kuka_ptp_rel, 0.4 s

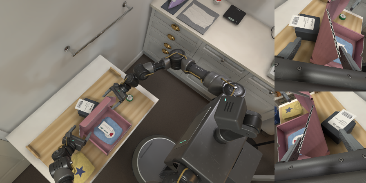R joints 69 19 -91 82 -26 0 -115, 596 70 1013, 21 80 -56, 97 -24 3, 92. L joints 74 57 -101 80 -23 36 -128, 590 310 1011, 25 -79 -56, -96 -29 -1, 92. Torso joints 874. Base. Camera 285 370 2136, 18 -39 -91, -78 -62 11

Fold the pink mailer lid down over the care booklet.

R: PTP_REL {A1 0.47, A2 -0.89, A3 -0.52, A4 -2.62, A5 -0.67, A6 3.86, A7 -1.72}
L: PTP_REL {A1 1.11, A2 -1.68, A3 -1.39, A4 -2.58, A5 -1.52, A6 3.14, A7 -2.44}
